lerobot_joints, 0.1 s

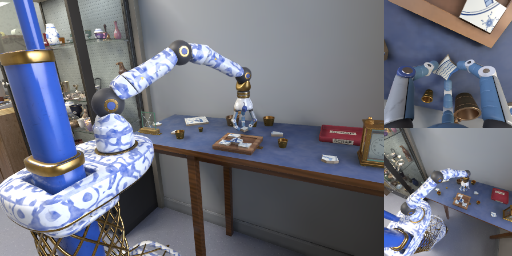R joints 29 57 -6 61 6 62 -118, 574 -319 30, 1 0 -100, 13 99 1, 43, tips 0 -30 146, 25 14 146, -26 15 146. Torso joints 528. Base. Camera -475 -696 399, 80 52 -31, 52 -85 -8
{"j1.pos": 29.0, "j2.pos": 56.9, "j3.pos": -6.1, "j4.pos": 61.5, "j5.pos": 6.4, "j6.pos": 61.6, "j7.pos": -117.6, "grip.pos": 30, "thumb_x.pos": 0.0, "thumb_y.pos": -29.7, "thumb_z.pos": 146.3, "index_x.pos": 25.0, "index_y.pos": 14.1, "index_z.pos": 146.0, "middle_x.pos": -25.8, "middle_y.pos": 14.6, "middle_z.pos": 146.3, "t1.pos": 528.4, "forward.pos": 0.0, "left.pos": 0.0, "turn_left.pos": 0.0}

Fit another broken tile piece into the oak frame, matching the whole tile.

{"j1.pos": 29.1, "j2.pos": 52.7, "j3.pos": -7.9, "j4.pos": 67.2, "j5.pos": 7.5, "j6.pos": 60.7, "j7.pos": -111.7, "grip.pos": 20, "thumb_x.pos": 0.0, "thumb_y.pos": -26.9, "thumb_z.pos": 145.6, "index_x.pos": 21.3, "index_y.pos": 13.1, "index_z.pos": 145.1, "middle_x.pos": -21.3, "middle_y.pos": 12.1, "middle_z.pos": 145.1, "t1.pos": 528.4, "forward.pos": -0.1, "left.pos": -0.2, "turn_left.pos": 0.0}
